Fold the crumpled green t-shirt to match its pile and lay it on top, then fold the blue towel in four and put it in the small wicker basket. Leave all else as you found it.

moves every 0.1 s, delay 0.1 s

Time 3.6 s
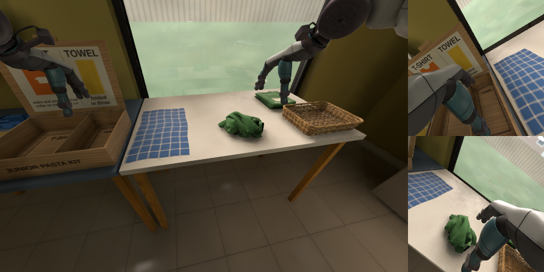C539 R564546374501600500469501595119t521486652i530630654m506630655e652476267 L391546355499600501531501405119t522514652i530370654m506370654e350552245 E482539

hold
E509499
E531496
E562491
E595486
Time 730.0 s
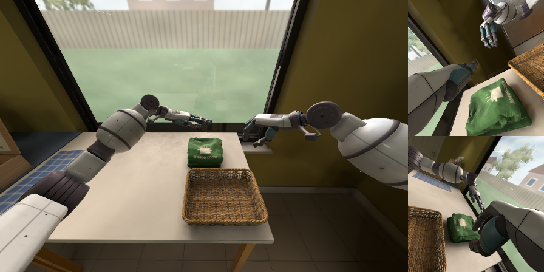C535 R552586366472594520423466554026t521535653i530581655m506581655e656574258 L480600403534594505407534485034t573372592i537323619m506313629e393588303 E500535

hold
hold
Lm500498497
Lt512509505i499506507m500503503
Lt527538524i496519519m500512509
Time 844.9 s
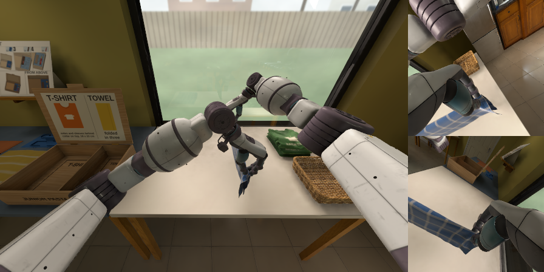C535 R543599428504600500400504504000t522551651i530568654m506564652e585548323 L542598334504600500400504499000t521451651i528432654m506434652e418596310 E500535

hold
hold
hold
R498505498500500499500 L498505498500500499500
R495511496500501498500 L495511496500500497500
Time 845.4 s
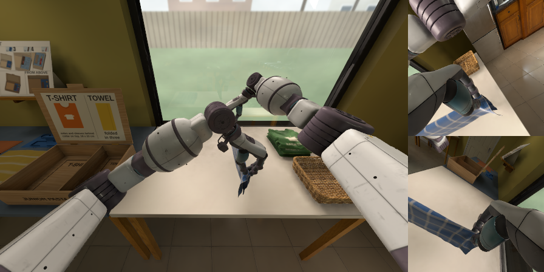C535 R542599428504600500400504504000t522551651i530568654m506564652e586548323 L542599334504600500400504499000t521451651i528432654m506434652e417596309 E500535

R491517493500501497500 L490518494500500495500
R488520493500501496500 L486521493500500493500
R485522495500501496500 L484522495500500493500
R482521498500501496500e493504503 L482520498500500493500
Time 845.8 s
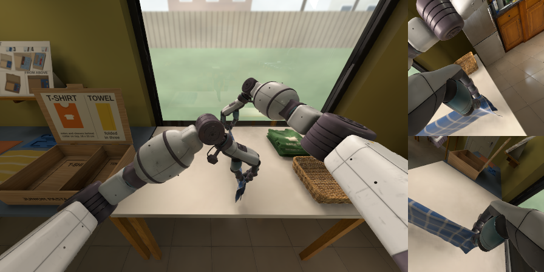C535 R539607426509600499401509506000t522551651i530568654m506564652e588552322 L538606332512599500401512499000t521451651i528432654m506434652e411603303 E500535

R480518500500500496500 L480519499500500492500
R478517500500500495500 L477519500500500492500
R477517500500500495500 L476518501500500492500
R477517500500500495500 L477518500500500493500
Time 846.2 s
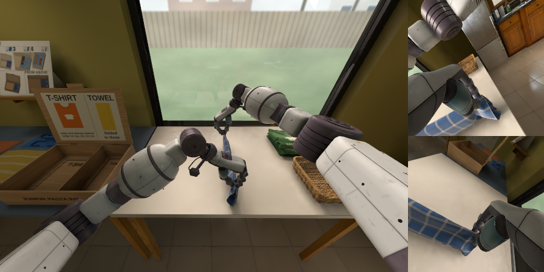C535 R529615425517599499402517506000t522551651i530568654m506564652e581554324 L528614331524597500403524499000t521451651i528432654m506434652e397612289 E500535

R479518500500500496500 L479518500500500494500
R480518500500500497500 L480518500500500495500
R481518500500500497500 L480519500500500496500
R481518500500500497500 L481519500500500496500
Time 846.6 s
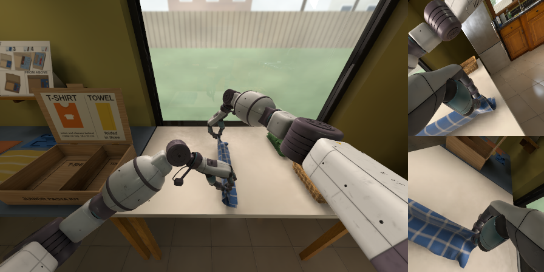C535 R521623425522597499403522506000t522551651i530568654m506564652e573557325 L519622331532595500405532499000t521451651i528432654m506434652e388617278 E500535

R481517500500500497500 L481517500500500495500
R482515501500500497500 L481515500500500496500
R482513501 L482514500500500497500
R482512500500500498500 L483512501500500498500
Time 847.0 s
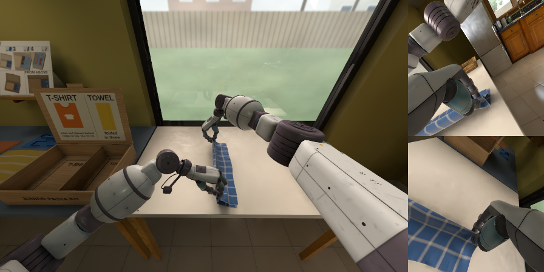C535 R513630426526597499404526506000t522551651i530568654m506564652e563559326 L512629332538593501407538499000t521451651i528432654m506434652e382619269 E500535

R484511500500500498500 L484512500500500498500
R484509500500500498500 L485510500
R487507500 L487508500500500499500
R491505500500500499500 L491504500500500499500
